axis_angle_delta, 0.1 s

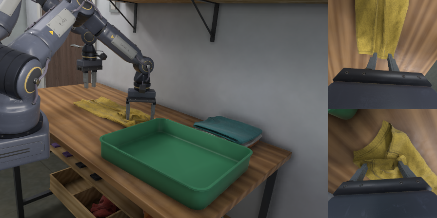R 549 -93 20, -1 0 -100, -85 52 0, 90. L 469 204 102, 1 0 -100, -98 -19 0, 30. Base. Camera -84 -913 392, 65 70 -30, 75 -66 8

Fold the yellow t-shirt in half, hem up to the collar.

right position: 0.0 -0.1 0.7; rotation: 0.07 -0.65 0.76 0.7; gripper: 9.0
left position: 0.4 0.2 0.0; rotation: 0.21 0.22 0.95 1.8
base: 0.0 0.0 0.0
